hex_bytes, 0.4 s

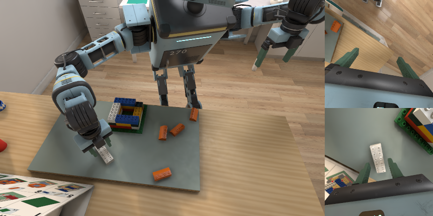R -232 615 306, 0 100 0, 74 0 67, 50. L 412 404 558, 0 100 0, 97 0 24, 110. Base. Camera 683, 0 77 63, 100 0 0

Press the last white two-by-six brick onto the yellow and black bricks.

8017E982080280784E8AA800800800800800800000800800800
